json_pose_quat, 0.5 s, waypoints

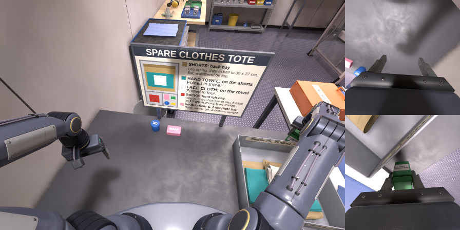R 510 -667 88, 10 -10 -99, 71 70 0, 46. L 307 300 230, 0 0 -100, -34 94 0, 89. Base. Head 0 49. Camera 51 -1 785, 66 0 -75, 0 -100 0
{"right": {"position": [0.510, -0.667, 0.088], "rotation": [0.065, 0.386, 0.920, -0.027], "gripper": 0.046}, "left": {"position": [0.307, 0.300, 0.230], "rotation": [0.000, -0.174, 0.985, 0.000], "gripper": 0.089}, "base": [0.000, 0.000, 0.000], "head": [0.001, 0.850]}

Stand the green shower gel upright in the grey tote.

{"right": {"position": [0.506, -0.662, 0.160], "gripper": 0.042}, "head": [0.002, 0.848]}
